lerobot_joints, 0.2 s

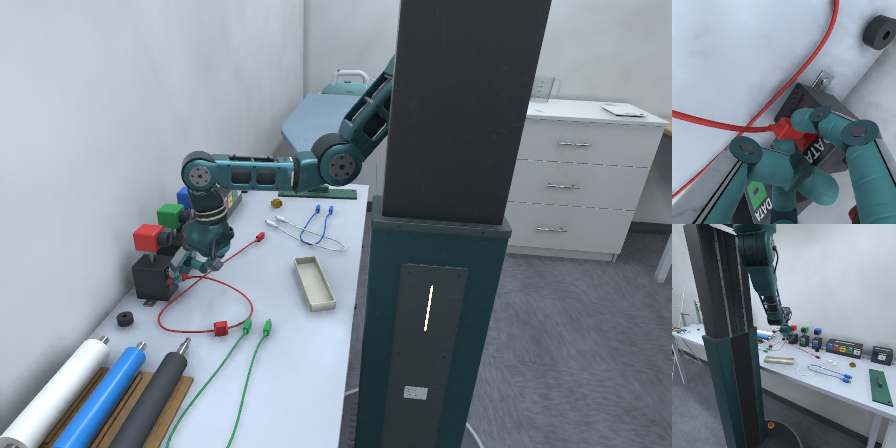R joints -111 33 63 4 -105 22, -93 498 53, 0 50 -87, 0 87 50, 24, tips 0 30 106, 14 8 153, -13 8 152. Torso joints 730. Base. Camera -884 119 596, 89 7 -45, 10 -99 4
{"j1.pos": -111.1, "j2.pos": 32.7, "j3.pos": 63.1, "j4.pos": 4.0, "j5.pos": -105.0, "j6.pos": 21.9, "grip.pos": 16, "thumb_x.pos": 0.0, "thumb_y.pos": 29.8, "thumb_z.pos": 106.3, "index_x.pos": 13.7, "index_y.pos": 7.9, "index_z.pos": 152.6, "middle_x.pos": -13.4, "middle_y.pos": 7.7, "middle_z.pos": 152.0, "t1.pos": 729.7, "forward.pos": 0.0, "left.pos": 0.0, "turn_left.pos": 0.0}

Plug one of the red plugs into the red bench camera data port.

{"j1.pos": -111.5, "j2.pos": 30.6, "j3.pos": 65.0, "j4.pos": 2.3, "j5.pos": -100.6, "j6.pos": 21.9, "grip.pos": 6, "thumb_x.pos": 0.0, "thumb_y.pos": 29.4, "thumb_z.pos": 106.7, "index_x.pos": -3.3, "index_y.pos": -1.8, "index_z.pos": 142.9, "middle_x.pos": 4.3, "middle_y.pos": -2.5, "middle_z.pos": 141.7, "t1.pos": 729.7, "forward.pos": 0.0, "left.pos": 0.0, "turn_left.pos": 0.0}
